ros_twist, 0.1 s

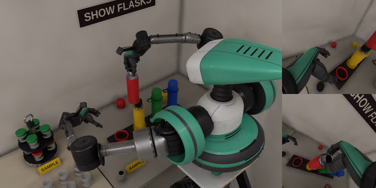R 484 54 427, -1 -1 -100, 99 -14 -1, 25, tips 15 26 124, 24 66 125, 6 68 125, -10 43 56, -22 42 51. L 540 238 180, -25 -67 -70, -94 34 0, 80, tips 15 1 124, 24 -94 126, 6 -94 126, -10 -40 66, -22 -39 59. Base. Camera -445 666 1116, 65 -47 -60, -60 -80 -3

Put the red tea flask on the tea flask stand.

right_twist: {linear: {x: 0.020, y: 0.121, z: -0.142}, angular: {x: 0.00, y: 0.00, z: 0.00}}
right_gripper: {position: 0.011}
right_thumb: {thumb_x: 0.000, thumb_y: 0.000, thumb_z: 0.000}
right_index: {index_x: 0.000, index_y: 0.000, index_z: 0.000}
right_middle: {middle_x: 0.000, middle_y: 0.000, middle_z: 0.000}
right_ring: {ring_x: 0.000, ring_y: 0.000, ring_z: 0.000}
right_little: {little_x: 0.000, little_y: 0.000, little_z: 0.000}
left_twist: {linear: {x: 0.000, y: 0.000, z: 0.000}, angular: {x: 0.00, y: 0.00, z: 0.00}}
left_gripper: {position: 0.080}
left_thumb: {thumb_x: 0.000, thumb_y: 0.000, thumb_z: 0.000}
left_index: {index_x: 0.000, index_y: 0.000, index_z: 0.000}
left_middle: {middle_x: 0.000, middle_y: 0.000, middle_z: 0.000}
left_ring: {ring_x: 0.000, ring_y: 0.000, ring_z: 0.000}
left_little: {little_x: 0.000, little_y: 0.000, little_z: 0.000}
cmd_vel: {linear: {x: 0.000, y: 0.000}, angular: {z: 0.00}}
